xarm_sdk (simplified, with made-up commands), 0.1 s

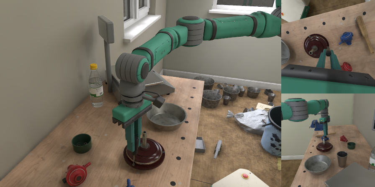R 24 758 131, 0 -1 -100, -37 93 -1, 17. Camera -455 1011 637, 75 -43 -50, -50 -87 1
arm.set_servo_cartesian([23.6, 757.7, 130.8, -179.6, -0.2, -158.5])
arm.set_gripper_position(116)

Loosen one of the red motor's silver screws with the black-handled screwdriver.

arm.set_servo_cartesian([21.7, 759.5, 131.6, -179.8, 0.0, -185.2])
arm.set_gripper_position(54)
